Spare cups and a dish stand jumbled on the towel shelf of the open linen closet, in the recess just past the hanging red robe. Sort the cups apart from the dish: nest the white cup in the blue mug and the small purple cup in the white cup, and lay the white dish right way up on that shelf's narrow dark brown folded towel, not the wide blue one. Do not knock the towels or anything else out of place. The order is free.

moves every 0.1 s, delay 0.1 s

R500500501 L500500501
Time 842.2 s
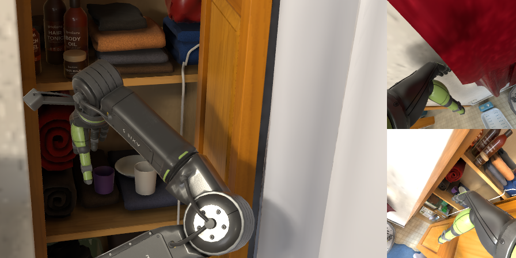C526 R453652514500600500473500596096t515488623i521606624m504606625r487607622l472604602e513639448 L287652448500600500527500404096t515512623i521394624m504394625r487393622l472396602e284655370

Rm500498500
Ri498500500m500481499r500489501l500498501
Ri496500500m500456485r500458494l502476507 L500499502
Ri495500500m502445462r502437467l506446496
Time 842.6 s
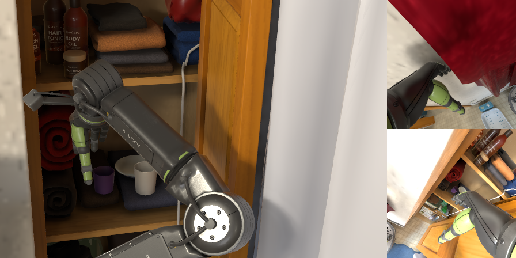C526 R453652514500600500473500596096t515488623i520606624m504594625r487599622l472602603e513639448 L287652448500600500527500404096t515512623i521394624m504394625r487393622l472396602e284655370

Rm502459456r503449447l507439468
Ri498500500m502482469r502477457l505461455
Rl501489465
Rm500499494r500500496l500500486
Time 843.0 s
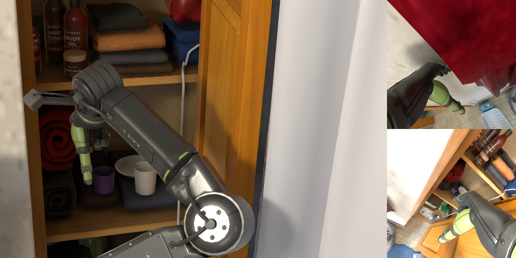C526 R453652514500600500473500596071t515488623i516605624m506543579r490540571l479538566e513639448 L287652448500600500527500404096t515512623i521394624m504394625r487393622l472396602e284655370

Rt500501500i500499500m500500495r500501495l500501493
R499499504499503504500t500512501i500489501 L501501499
R499498508497507511500t500509501i500491501 L504503494
R499497512495511519500t500508501i500492501 L508506487
